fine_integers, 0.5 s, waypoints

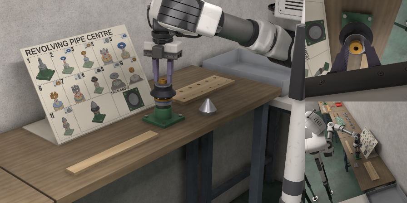R 623 85 1003, 0 0 -100, -95 -32 0, 34. Base. Camera -402 1193 1524, 65 -67 -37, -72 -69 -2
62318,8499,100291,-25468,18303,5,3358,0,0,0

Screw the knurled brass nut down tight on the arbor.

62308,8488,100307,-23593,20663,-6,2258,-8,8,0
